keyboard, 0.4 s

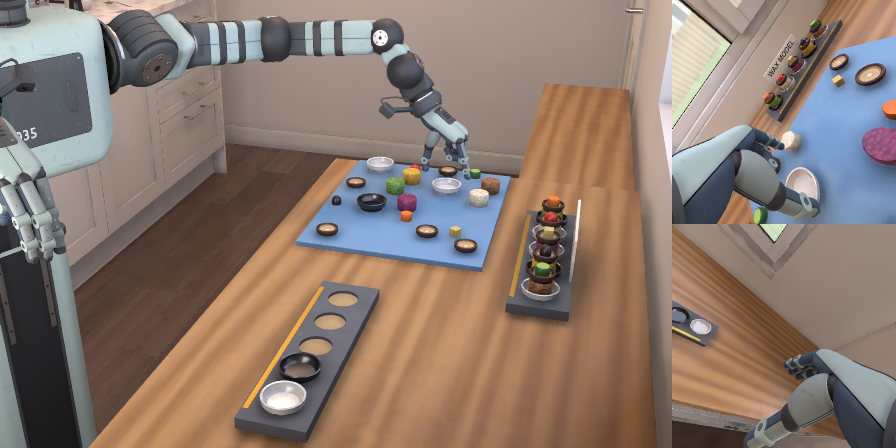R -306 354 719, 0 100 0, 74 0 -67, 81, tips 13 -10 103, 18 89 104, 3 90 105, -11 90 102. L 208 574 1423, 0 100 0, -87 0 49, 49, tips 13 3 105, 12 -82 106, 5 -37 62, -8 -34 55. Base. Camera 639, 0 43 90, 100 0 0

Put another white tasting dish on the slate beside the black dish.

L> d9 f7 w21 q2
